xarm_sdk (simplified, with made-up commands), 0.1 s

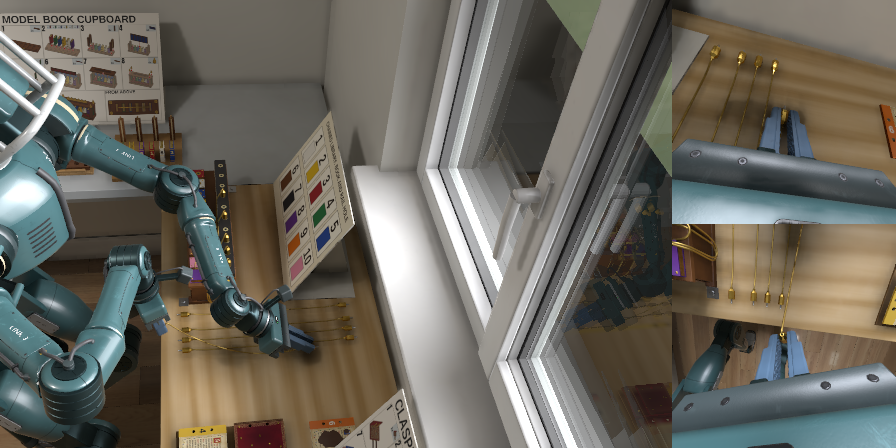R 340 -109 115, 17 10 -98, 50 -87 0, 10. L 639 -67 28, 77 11 -63, 15 -99 1, 10. Base. Camera 601 -1062 1349, 5 72 -69, 100 1 8
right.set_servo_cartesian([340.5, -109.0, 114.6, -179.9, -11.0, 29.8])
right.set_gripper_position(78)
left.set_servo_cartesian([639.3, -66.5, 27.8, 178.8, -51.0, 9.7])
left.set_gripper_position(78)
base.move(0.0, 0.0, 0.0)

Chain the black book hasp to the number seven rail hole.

right.set_servo_cartesian([342.9, -108.1, 153.4, -179.7, -13.1, 30.2])
right.set_gripper_position(1)
left.set_servo_cartesian([621.4, -47.9, 62.5, 173.9, -45.5, 18.3])
left.set_gripper_position(1)
